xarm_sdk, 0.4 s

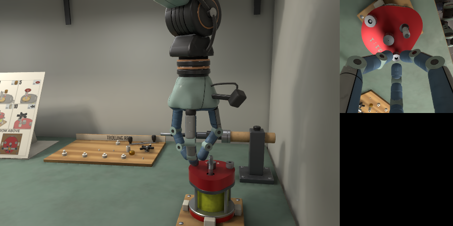R 439 -169 124, 0 0 -100, -71 70 0, 14, tips 0 -15 147, 13 8 146, -13 8 146. Base. Camera -31 -373 309, 86 47 -20, 47 -88 -3
arm.set_servo_cartesian([438.9, -168.7, 123.9, -179.9, -0.1, -134.6])
arm.set_gripper_position(82)
arm.move_thumb(0.0, -14.7, 146.8)
arm.move_index(13.0, 7.5, 146.1)
arm.move_middle(-12.6, 7.7, 146.3)
base.move(0.0, 0.0, 0.0)

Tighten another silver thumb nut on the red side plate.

arm.set_servo_cartesian([438.9, -168.5, 124.0, -179.9, -0.1, -129.1])
arm.set_gripper_position(72)
arm.move_thumb(0.0, -12.3, 146.8)
arm.move_index(11.5, 6.5, 146.1)
arm.move_middle(-10.6, 6.3, 146.3)
